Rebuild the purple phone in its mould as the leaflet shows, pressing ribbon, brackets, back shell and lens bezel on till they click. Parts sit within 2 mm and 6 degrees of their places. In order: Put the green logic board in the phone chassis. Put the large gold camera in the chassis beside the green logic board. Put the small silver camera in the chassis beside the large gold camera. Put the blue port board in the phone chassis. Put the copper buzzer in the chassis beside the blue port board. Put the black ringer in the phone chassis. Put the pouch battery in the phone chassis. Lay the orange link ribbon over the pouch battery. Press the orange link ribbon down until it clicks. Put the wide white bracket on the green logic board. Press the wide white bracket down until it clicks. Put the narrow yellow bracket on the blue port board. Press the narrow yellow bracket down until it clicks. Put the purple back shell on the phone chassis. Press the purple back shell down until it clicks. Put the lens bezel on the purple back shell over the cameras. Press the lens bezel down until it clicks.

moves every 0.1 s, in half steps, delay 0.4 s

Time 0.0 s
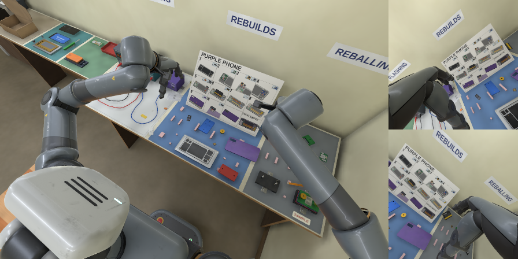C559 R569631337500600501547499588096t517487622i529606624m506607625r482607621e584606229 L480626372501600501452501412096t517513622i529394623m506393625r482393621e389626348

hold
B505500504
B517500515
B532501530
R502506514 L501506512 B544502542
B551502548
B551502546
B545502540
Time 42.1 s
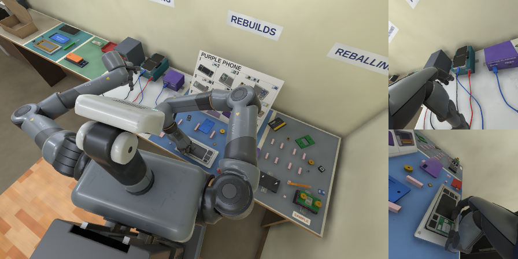C559 R489705346499600498574500432013t517525608i526566609m506544575r487540566e541618342 L421676430500600500509500400096t517513622i529394623m506393625r482393621e360639340

R603490498498574499500t501502499i500496498m500500497r500500497
R604492502498574499500t500499500i500500499m500500501r500500501
R603494506499574498500t500501500i500502500m500500501r500500501
R603496508499574498500
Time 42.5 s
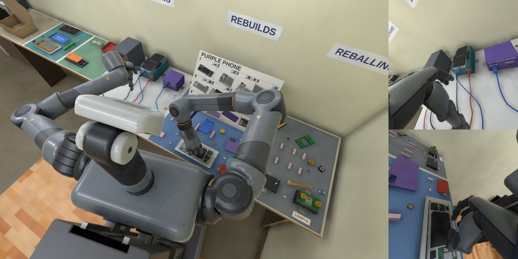C559 R504700342499600499539500408010t517528608i525564609m506544575r487540567e559615336 L421676430500600500509500400096t517513622i529394623m506393625r482393621e360639340

R603498508499572498500i500501501
R604498510499572498500e550492413
R604500512499572498500e537490420
R605502514500570500500e528492426
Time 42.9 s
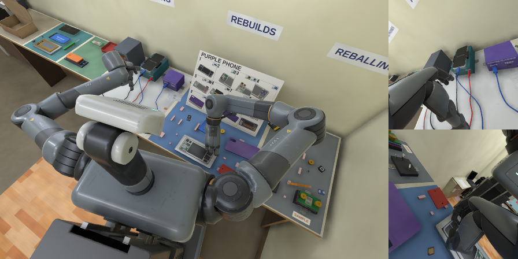C559 R527698343499600499483499401009t518528607i525563608m506544575r487540567e581613317 L422676430500600500508500400096t517513622i529394623m506393625r482393621e360639340

R605502514502570499500
R603502516501570498500
R603504516499568498500
R603504516499568498500
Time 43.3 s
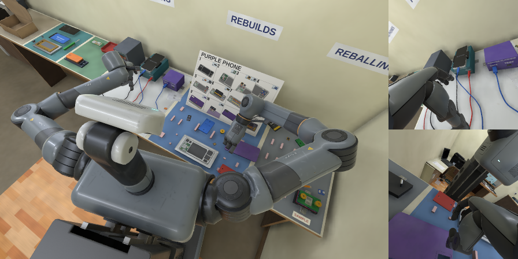C559 R550698345499600499434499425009t517529607i525564609m506544575r487540567e592611299 L422676430500600500509500400096t517513622i529394623m506393625r482393621e360639340

R604506518501568498500
R603508521501566498500
R603510521499564498500
R601512523499564498500
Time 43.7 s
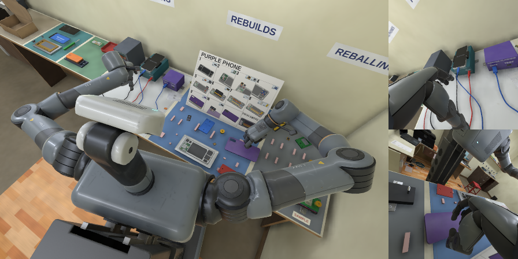C559 R573699349499600499405499469009t517529607i525564609m506544575r487540567e596611285 L422676430500600500509500400096t517513622i529394623m506393625r482393621e360639340

R600514528501564498500
R599518530501560498500
R593522532501556498500
R575524532501542498500e497524528
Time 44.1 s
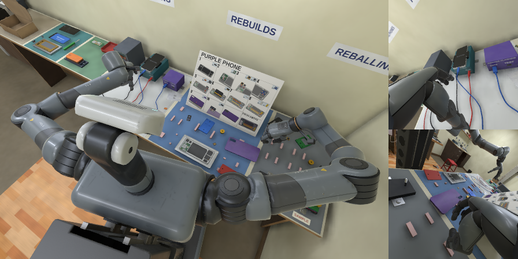C559 R596700353499600499402500519009t517529607i525563609m506544575r487540567e597613280 L422676430500600500509500400096t517513622i529394623m506393625r482393621e360639340

R553524530502528499500
R529518523501514498500
R512514515501506498500
R504506509
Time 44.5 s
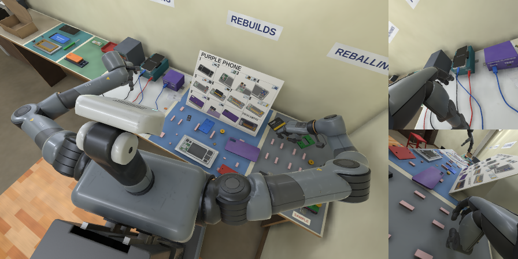C559 R617704359500600499419500559009t517529607i525563609m506544575r487540567e597619281 L422676430500600500509500400096t517513622i529394623m506393625r482393621e360639340

hold
R498502501
R498502501
hold
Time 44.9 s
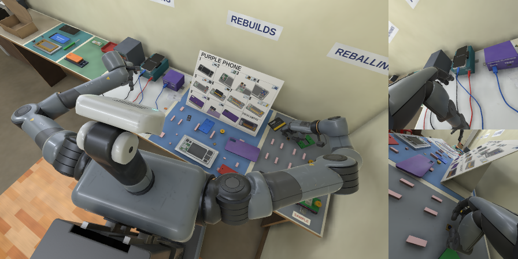C559 R623708364500600500426500567009t517529607i525563609m506544575r487540567e597623286 L422676430500600500509500400096t517513622i529394623m506393625r482393621e360639340

hold
R500508500
R500516500498498501500
R499518498
R500514500
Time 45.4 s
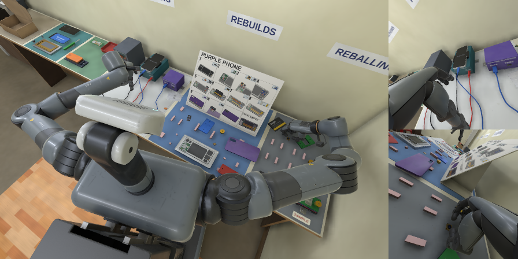C559 R623708364500600500426500567009t517529607i525563609m506544575r487540567e596624287 L422676430500600500509500400096t517513622i529394623m506393625r482393621e360639340

R498510501
hold
hold
R502502499
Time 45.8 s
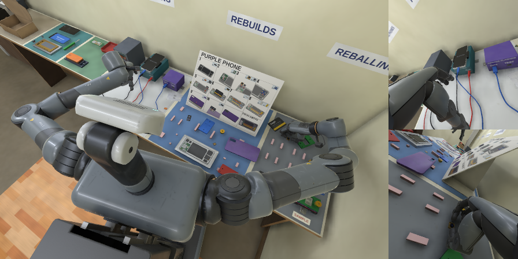C559 R623712364500600499425500566009t517529607i525563609m506544575r487540567e596626288 L422676430500600500509500400096t517513622i529394623m506393625r482393621e360639340

Ri500501500
hold
Rt500502500i500498500
R500500500t500504500i500496500
R500498500
Rt500503500i500495500
R500498500t500502500i500495500
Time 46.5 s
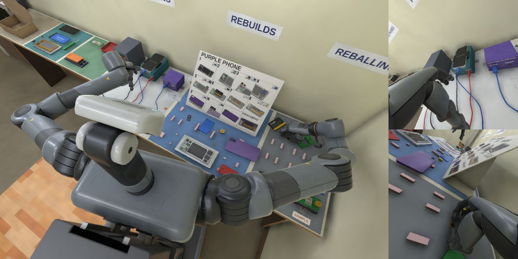C559 R623712364500600500425500566008t518529607i525564609m506544575r487540567e596627289 L421676430500600500509500400096t517513622i529394623m506393625r482393621e360639340

Rt500499500i500500501
Rt500500499i500499499m500500499r500500499
Rt501502499i500498498m500500497r500500497
Rt501504499i500496498
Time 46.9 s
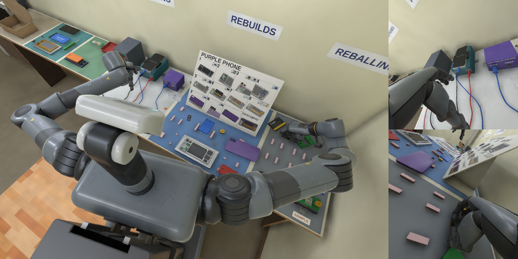C559 R623712364500600499425500566003t517532607i525559609m506544575r487540567e596627288 L422676430500600500509500400096t517513622i529394623m506393625r482393621e360639340

Rt500503499m500500497r500500497
Rm500500497r500500497
Rm500500497r500500497
Rm500500497r500500497
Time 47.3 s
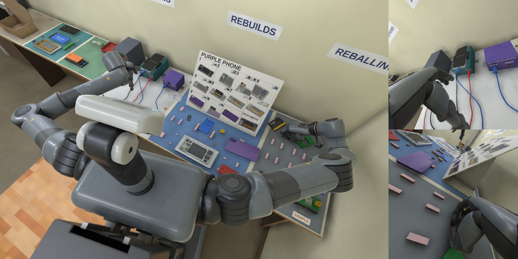C559 R623712364500600500425500566002t518532607i525558608m506544573r487540565e596626288 L422676430500600500509500400096t517513622i529394623m506393625r482393621e360639340

R500500500m500500497r500500497
R500492500
R501484498m500500497r500501498
R510476489500496500500
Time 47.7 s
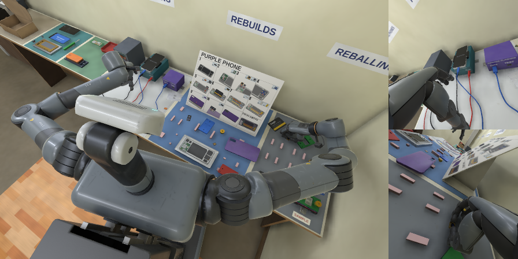C559 R623712364500600500425500566002t517532607i525558609m506544570r487540562e596626288 L422676430500600500509500400096t517513622i529394623m506393625r482393621e360639340

R511472480500492500500
R488466470500480500500
R455462464501466502500
R424466468501458502500
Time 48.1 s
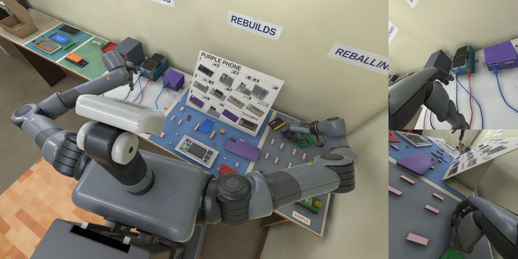C559 R623710363500600499425500566002t517532607i525558609m506544566r487541559e596625288 L422676430500600500509500400096t517513622i529394623m506393625r482393621e360639340

R400474474500454500500
R390482481500454500500
R386488484499454502500
R387492488499456502500
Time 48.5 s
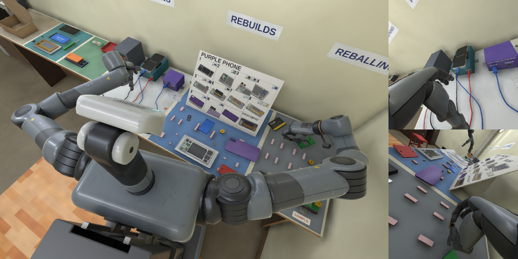C559 R618702357500600500414500551002t517532607i525558609m506544566r487541558e597620283 L422676430500600500509500400096t517513622i529394623m506393625r482393621e360639340

R388494490499458502500e497484505
R386496492499460502500e496486518
R384498493501460502500
R387500494500460500500
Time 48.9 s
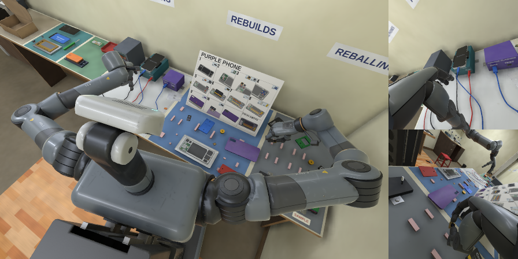C559 R595699353500600500402500519002t517532607i525558609m506544566r487541558e597613278 L421676430500600500509500400096t517513622i529394623m506393625r482393621e360639340

R387500496498462501500
R388500498499462502500
R388502500501464502500
R389504502500464500500e482502565
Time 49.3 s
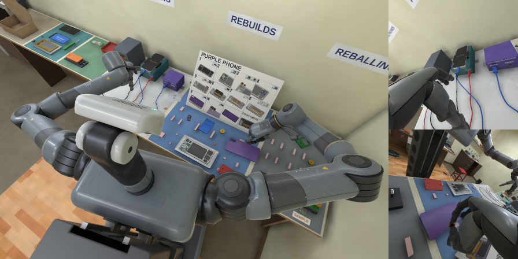C559 R570698351500600500401500489002t517532607i525558609m506544566r487541558e597610280 L421676430500600500509500400096t517513622i529394623m506393625r482393621e360639340

R389504502500466500500e476504573
R391506504500466500500e472508574
R390508506501468502500e460514583
R390510508501470502500
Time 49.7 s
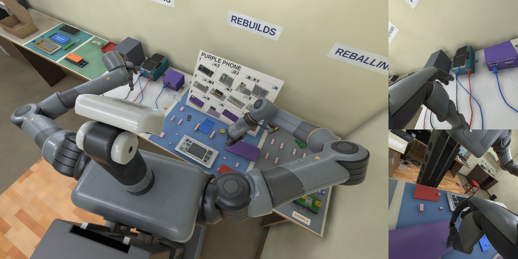C559 R546699351500600500408500461002t517532607i525558609m506544566r487541558e595612290 L422676430500600500509500400096t517513622i529394623m506393625r482393621e360639340

R391512510500470500500t501504499i500496499r500501499
R392516516500472500500
R397518519501476502500
R418518517501484502500
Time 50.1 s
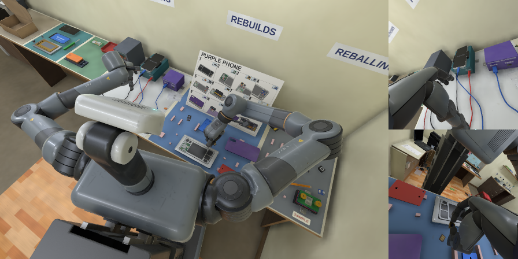C559 R521700352500600500420500439002t517532607i525558609m506544566r487541558e588613307 L422676430500600500509500400096t517513622i529394623m506393625r482393621e360639340

R442516515500492500500
R466510513
R484506508502498501500
R495502503
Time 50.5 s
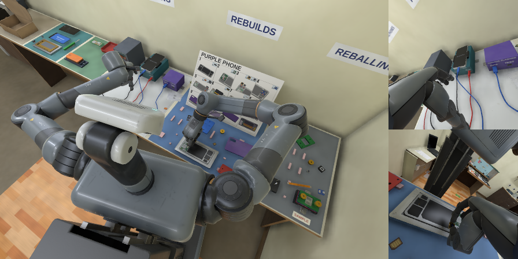C559 R498704355500600499434500425002t517532608i525557609m506544566r487542558e574618325 L421676430500600500509500400096t517513622i529394623m506393625r482393621e360639340

hold
R500500500
hold
hold
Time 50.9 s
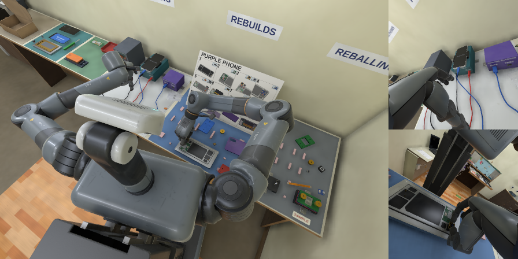C559 R492706358500600500436500423002t517532608i525557609m506544566r487542558e567622331 L421676430500600500509500400096t517513622i529394623m506393625r482393621e360639340

hold
R502506499
R502510501500502500500
R501510502
R501508502
R500508500
hold
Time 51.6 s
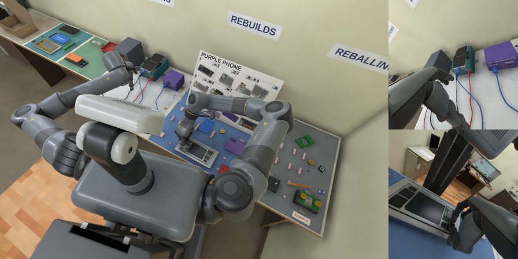C559 R492706358500600500436500423002t517532608i525557609m506544566r487542558e567622331 L421676430500600500509500400096t517513622i529394623m506393625r482393621e360639340

hold
hold
hold
hold
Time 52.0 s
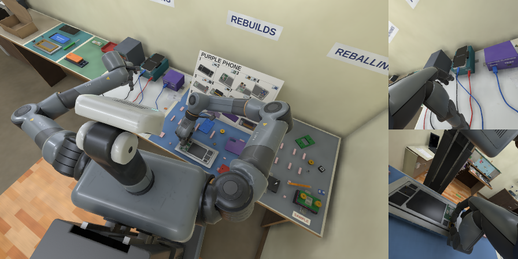C559 R492708358500600500435500424002t517532608i525557609m506544566r487542558e566623331 L422676430500600500509500400096t517513622i529394623m506393625r482393621e360639340

hold
R500502500
R500500500
hold
R499500498
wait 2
R500502500
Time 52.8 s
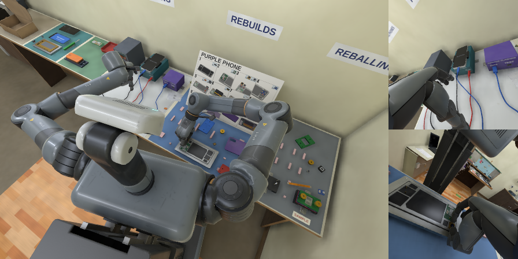C559 R492708358500600500435500424002t517532608i525557609m506544566r487542558e566623331 L422676430500600500509500400096t517513622i529394623m506393625r482393621e360639340

R500506500
hold
hold
R500504500
hold
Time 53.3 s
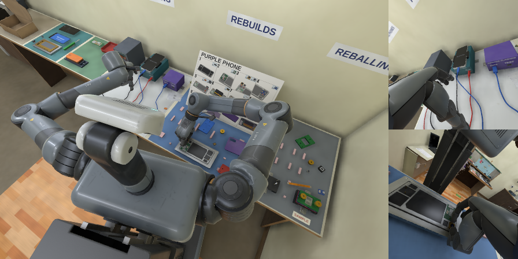C559 R492708358500600500435500424002t517532608i525557609m506544566r487542558e566623331 L422676430500600500509500400096t517513622i529394623m506393625r482393621e360639340

hold
R500502500t501503499i500499500
R500500500t500501500i500499500
Rt500499500i500501500
Rt500498500i500502500
Rt500497500i500503500
hold
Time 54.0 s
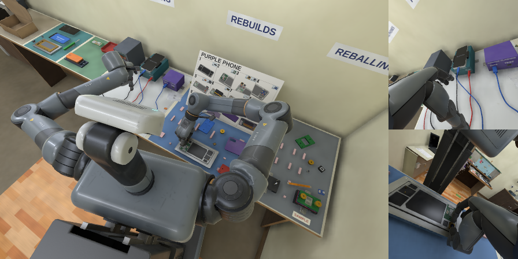C559 R492708358500600500435500424002t517532608i525557609m506544566r487542558e566623331 L422676430500600500509500400096t517513622i529394623m506393625r482393621e360639340

Ri500502500
hold
Ri500501500
hold
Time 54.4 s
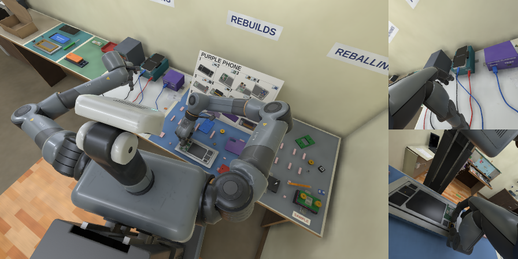C559 R492708358500600500435500424005t517530608i525559609m506544566r487542558e566623331 L422676430500600500509500400096t517513622i529394623m506393625r482393621e360639340

R499498498t500497500i500504500
R500488500t500490501i501510500m500500504r500499504
R504478499t500486500i501515500m500500506r500499505
R527470493500490500500t500486505i501517505m500499507r500499505
R554468484501478502500t500484511i501518512m500500505r500499505
R578474475501468504500t500490512i501513513m500500504r500499504e536470470
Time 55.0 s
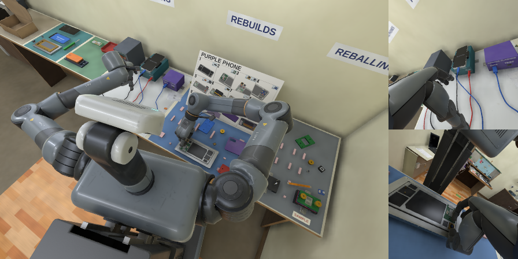C559 R492708358500600500435500424009t517528608i525562609m506544566r487542558e566623331 L421676430500600500509500400096t517513622i529394623m506393625r482393621e360639340

R596482471501462504500t500492508i500507508
R604486471503458503500i500502503r500500502
R604490471503456503500
R603494469502456501500
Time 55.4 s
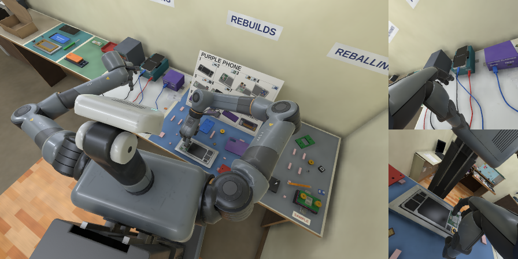C559 R499702356499600501444500417037t517510616i527583617m506543573r487540564e570619328 L421676430500600500509500400096t517513622i529394623m506393625r482393621e360639340

R603496469502456501500
R604496471502458501500
R606496470502458501500e530474447
R605498468504456501500
